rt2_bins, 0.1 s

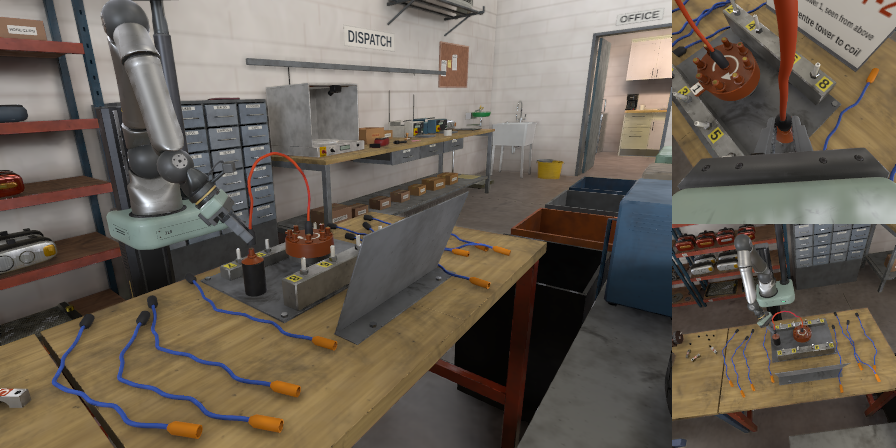R 476 24 158, 39 48 -78, 78 -63 0, 21. Base. Camera 1250 -479 444, -66 69 -29, 73 68 -5

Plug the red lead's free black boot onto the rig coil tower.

0 127 127 123 132 127 128 255 128 128 128
